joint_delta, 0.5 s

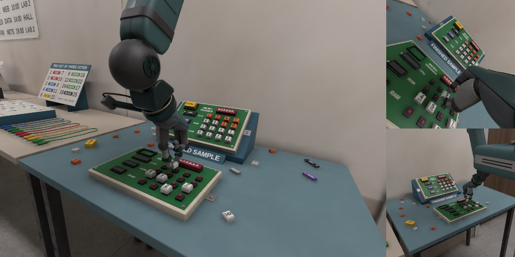R joints 3 68 136 -62 -6, 390 -3 68, 0 -6 -100, 100 4 0, 6, tips 15 31 124, 15 61 126, 6 44 73. Torso joints 842. Base. Camera 63 -249 272, 82 50 -29, 53 -85 5

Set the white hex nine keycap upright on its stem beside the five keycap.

R483524486495504498t500501499i500498499m500500500 B500500500
